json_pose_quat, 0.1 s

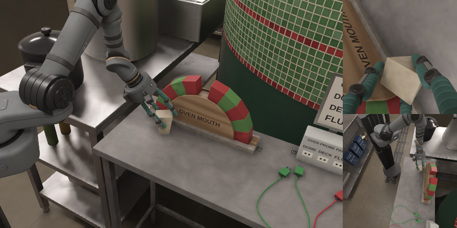R 603 115 66, 53 -18 -83, -66 -69 -28, 58. Base. Camera 243 -755 819, 32 72 -62, 92 -38 3
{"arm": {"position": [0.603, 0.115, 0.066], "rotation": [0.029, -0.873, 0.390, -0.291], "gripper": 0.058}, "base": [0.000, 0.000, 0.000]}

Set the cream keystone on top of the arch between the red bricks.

{"arm": {"position": [0.603, 0.115, 0.071], "rotation": [0.030, -0.873, 0.390, -0.291], "gripper": 0.047}}
